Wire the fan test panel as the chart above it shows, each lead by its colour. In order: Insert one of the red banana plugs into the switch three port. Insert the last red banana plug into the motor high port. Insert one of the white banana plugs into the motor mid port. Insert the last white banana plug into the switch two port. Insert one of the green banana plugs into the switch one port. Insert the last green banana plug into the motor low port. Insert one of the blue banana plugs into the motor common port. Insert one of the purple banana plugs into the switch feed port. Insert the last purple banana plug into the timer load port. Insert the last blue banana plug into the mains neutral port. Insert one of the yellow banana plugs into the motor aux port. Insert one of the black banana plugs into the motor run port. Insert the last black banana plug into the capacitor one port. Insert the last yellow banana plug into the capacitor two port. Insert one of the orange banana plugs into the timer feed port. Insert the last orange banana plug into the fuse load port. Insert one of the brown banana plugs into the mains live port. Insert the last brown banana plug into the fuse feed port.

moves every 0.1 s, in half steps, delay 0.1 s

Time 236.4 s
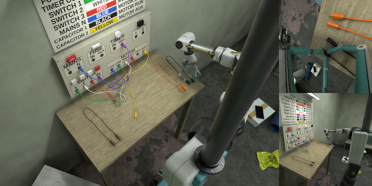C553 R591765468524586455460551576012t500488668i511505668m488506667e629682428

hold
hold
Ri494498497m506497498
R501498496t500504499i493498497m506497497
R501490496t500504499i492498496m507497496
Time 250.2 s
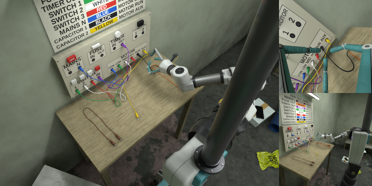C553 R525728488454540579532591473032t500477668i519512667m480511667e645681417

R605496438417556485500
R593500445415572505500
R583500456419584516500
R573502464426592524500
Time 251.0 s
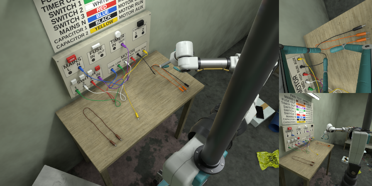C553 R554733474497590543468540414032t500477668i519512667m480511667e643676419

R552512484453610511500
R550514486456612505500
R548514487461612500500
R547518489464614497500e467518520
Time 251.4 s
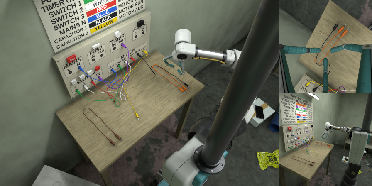C553 R563736471510598517421518441032t500477668i519512667m480511667e638679422

R547520491467614491500e467516520
R544524493469616483500e465518519
R542528494472614478500e465514519
R542532494473614472500e465502521
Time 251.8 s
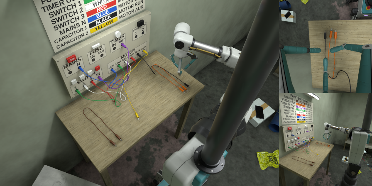C553 R570740468518598490402518494032t500477668i519512667m480511667e633682425

R542534496476612467500e465494521
R539538498480612459500e463488523
R537544499484608456500e460488525
R533554499491604453500
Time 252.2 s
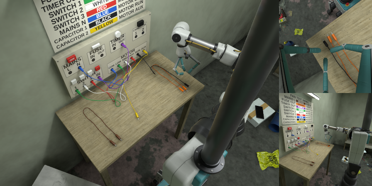C553 R577746466523591465420538546032t500477668i519512667m480511667e628680429

R529558500499590457500
R518562502503568466500
R510554502505546476500
R504538501505526487500
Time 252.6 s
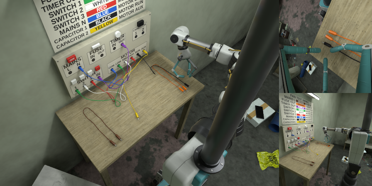C553 R580755466524586454455552573032t500477668i519512667m480511667e624682430

R500522498
hold
hold
hold
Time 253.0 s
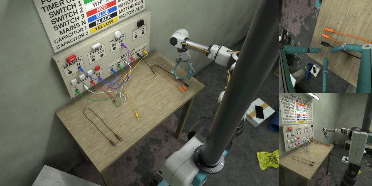C553 R580758466524585454460552576032t500477668i519512667m480511667e624683430

R500496498
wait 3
R502498480505508495500
R504498462510518490500
R505498444522534482500
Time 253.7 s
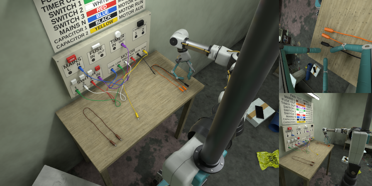C553 R581758466524586454462551577032t500477668i519512667m480511667e624683430

R507498436530550473500
R505500438539566469500
R503504444544576466500
R503508454543578470500
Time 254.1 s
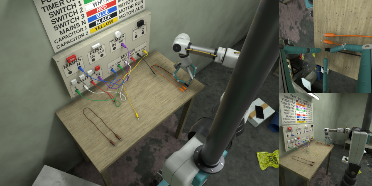C553 R582759457525590464496538592032t500477668i519512667m480511667e635679425

R503512464540572473500
R502516478528552481500
R500522488
R499520494
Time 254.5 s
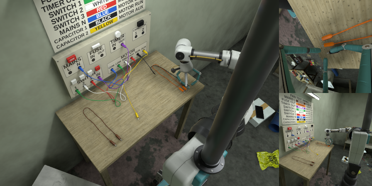C553 R582762453526592472530520593032t500477668i519512667m480511667e639678422

R498516498
R502508500502502500500
R507504504
R513502509i501500501
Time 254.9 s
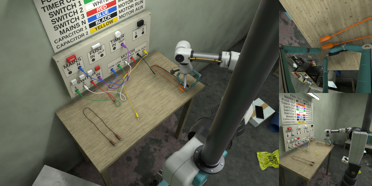C553 R582764453526593473531519593032t500477668i519511667m480511667e639678422

R518500512
R518500514
R516498511498500500500i501502501
R511488508498498500500i501503501
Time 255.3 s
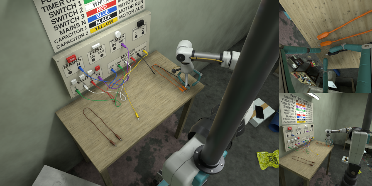C553 R584764455525593473531518593032t500477668i519510667m480511667e640678422

R505476507494490501500i501503502
R496470509485466505500
R491468513473438513500i500499500
R489474516463414519500e458514526
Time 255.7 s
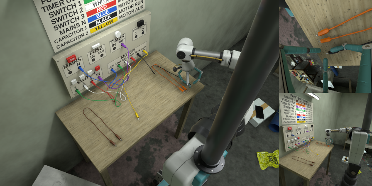C553 R585761457527592471518525595033t500477668i520512669m480511667e638678423

R487480522456400524500e451516529
R487486524454398525500
R486492528454404525500
R486496528463422521500
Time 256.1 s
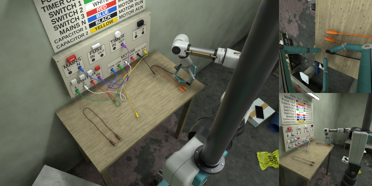C553 R583758461532588465465546582033t500477668i520511668m480511667e630681427

R489498526472442517500
R490498518483464511500
R494498509491480506500
R497496504496490501500
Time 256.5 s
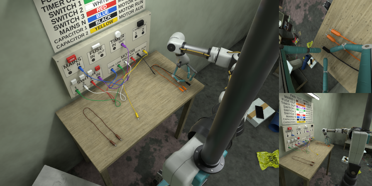C553 R582758464535586462443551564033t500477668i520511668m480511667e625683430

hold
hold
hold
hold
R507512487t500505500i495498499m504498500
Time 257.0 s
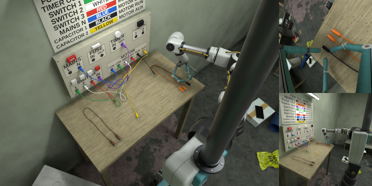C553 R582758465536585462441552562033t500477668i520511668m480511667e624684430

R514524480502498500500
R517534477t500505500i495498500m504498500
R516534481t500505500i496497500m504497500
R509526486t500505500i496497500m504497500
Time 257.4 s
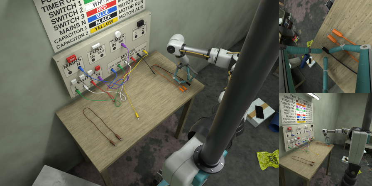C553 R583761463536586463441552562023t500483668i515509667m484509667e626684429

R506520491t500505500i496497500m504497500
R501510496t500505500i496498500m504498500
R501506496t500505500i496498500m504498500
Rt500501500i499500500m501500500
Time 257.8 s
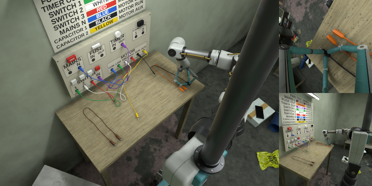C553 R584764461536586463441551562012t500488668i511506667m489506667e627684429

R500508498500500500500t500505497i495498497m505497497
Ri494497497m506497497
hold
Rm506498497
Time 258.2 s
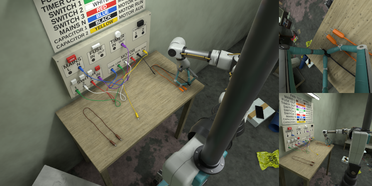C553 R584765462535586463441551562010t500490665i511505667m489505667e627684429

R503504496t500504499i493498497m506498497
R503500496t500504499i492497496m507497496
R503492496
R501482496t500505499i491496495m509496495
R501470496
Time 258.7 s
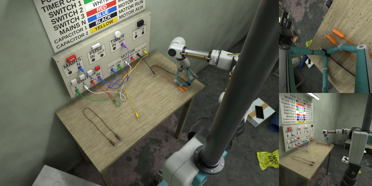C553 R584764462535586463440551562008t500493664i511505667m489505667e627684428

R501460496t500504498i489496494m511496494
R499456496t500504498i488496494m511495494
R499466496
hold
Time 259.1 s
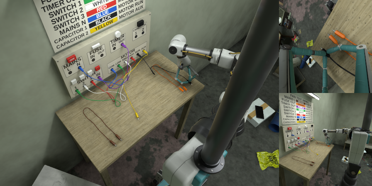C553 R584759461535586463441551562006t500495663i511504668m489504668e628683428

hold
R500494498
hold
hold
R496470497498494502500
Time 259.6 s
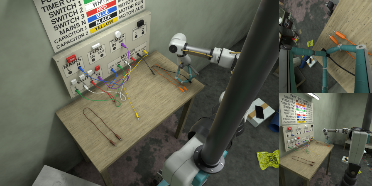C553 R585758461536586463441551562005t500496663i511504668m489504668e628682428

R490444498496486507500e502476502
R476414497500460518500e510462500
R462398496504434529500e520460494
R449396498509412535500e522462492
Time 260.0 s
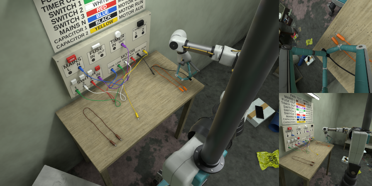C553 R582748462535588468428547551005t500496663i511504668m489504668e630678428

R441400500511398535500
R436410501514392531500
R434416503515388528500t500502500i488496493m512496493
R434422503518386522500
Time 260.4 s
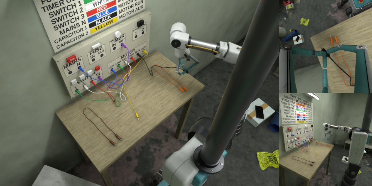C553 R573736464530595490406531512005t500496663i511504668m489504668e632674427

R433428507519386518500
R431432508522384513500
R429436510523384507500
R429438510526384501500
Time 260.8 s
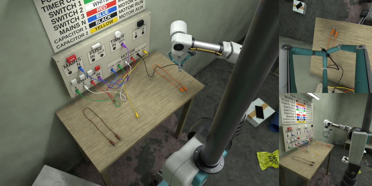C553 R561724468517597518416524451005t500496663i511504668m489504668e634672426

R426440512529386496500
R423442515534388493500
R421446519537388487500
R418448522540390484500e507492495
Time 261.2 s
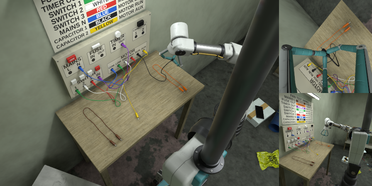C553 R550716471504593537452535419005t500496663i511504668m489504668e634672426

R415450526543390480500e507494495
R412450529548394477500
R407454534552396474500
R397458544557398473500
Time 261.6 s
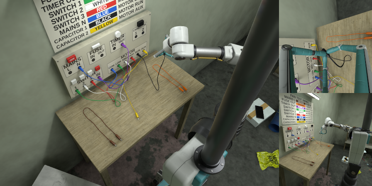C553 R534707478483581557513559420005t500496663i511504668m489504668e633671427

R387462555559404473500t500501501m513496492
R381468565553422478500
R381476574544442486500
R398488569528464493500
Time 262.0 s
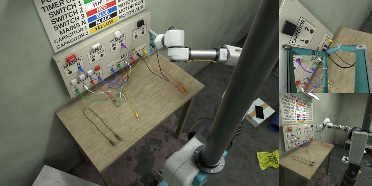C553 R514701488465567566551572454005t500496664i511504668m489504668e627674430

R423498560
R451500539508492500500
R473500521504498501500
hold
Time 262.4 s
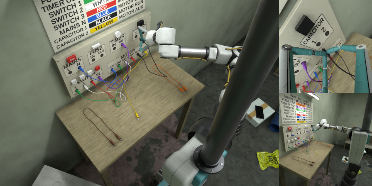C553 R505701496460563567556574463005t500496664i511504668m489504668e621676433

hold
hold
hold
hold
